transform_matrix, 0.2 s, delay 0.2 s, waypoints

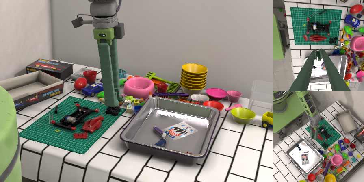R 702 -25 113, 8 -9 -99, 99 15 6, 11. Camera -226 -442 602, 85 32 -42, 37 -93 5
matrix: -0.143 0.987 0.077 0.702 0.985 0.149 -0.089 -0.025 -0.100 0.063 -0.993 0.113; gripper: 0.011

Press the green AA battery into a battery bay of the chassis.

matrix: -0.570 0.821 -0.040 0.709 0.820 0.565 -0.094 0.021 -0.054 -0.086 -0.995 0.111; gripper: 0.000
